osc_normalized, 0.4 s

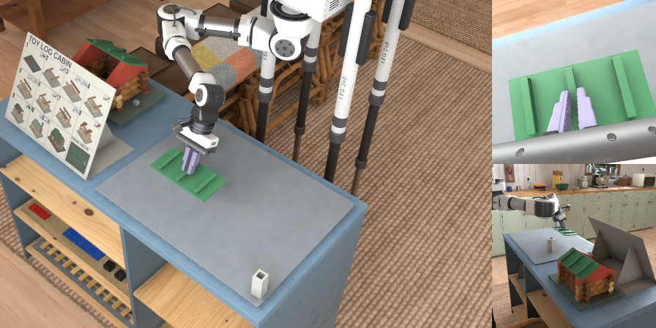R 682 1 120, 41 1 -91, 0 -100 -2, 11. Base. Camera 1571 875 1360, -57 -43 -70, -64 77 5

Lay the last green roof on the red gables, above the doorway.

[-0.272, -0.493, 0.165, -0.002, 0.111, 0.001, 1.00, 0.000, 0.000, 0.000]
